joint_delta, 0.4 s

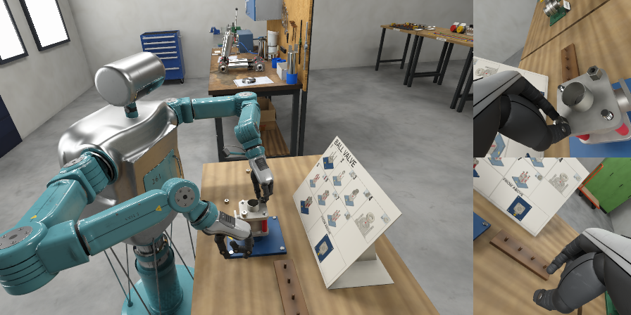R joints 115 67 -98 119 75 -64 42, 499 -265 189, 0 0 -100, 97 26 0, 16, tips 15 25 124, 15 69 125, 6 43 74. L joints 99 30 -88 108 67 -63 42, 497 17 145, 1 0 -100, -74 68 0, 4, tips 21 -34 123, 16 -60 125, 7 -45 63. Torso joints 289. Base. Camera 675 -712 740, -29 81 -51, 95 31 -5

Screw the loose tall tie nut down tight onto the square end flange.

R499497499498499501501501t500500500i500499500m500500500 L501504496493522520457496t494472487i506530485m500500500 B500500500
